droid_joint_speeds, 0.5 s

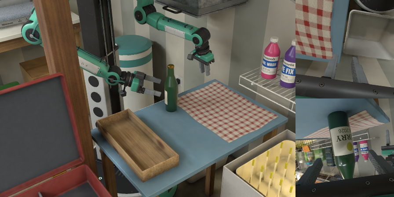R joints -43 14 -18 101 -5 15 2, 268 -135 918, 86 40 -32, -42 91 0, 104. L joints -11 3 -17 97 -11 -84 76, 386 190 859, 9 17 -98, -86 52 1, 30. Torso joints 945. Base. Camera 846 -1329 1690, -40 75 -53, 90 44 -5

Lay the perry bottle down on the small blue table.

[0.30, -0.10, -0.07, -0.24, 0.00, -0.06, 0.01, 0.27, 0.00, 0.00, 0.00, 0.00, 0.00, 0.00, 0.00, 0.73, 0.000, 0.000, 0.000, 0.000]
